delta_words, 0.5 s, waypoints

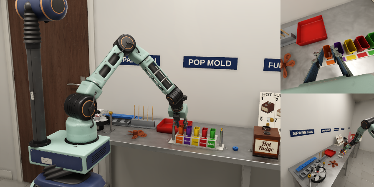R 239 509 1554, 24 75 62, 93 0 -36, 31. Base. Camera 615, 0 20 98, 100 0 0

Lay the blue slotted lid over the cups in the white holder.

R left 42 up 70 away 31 tipnear 1 ccw 12 open 13 B500500500
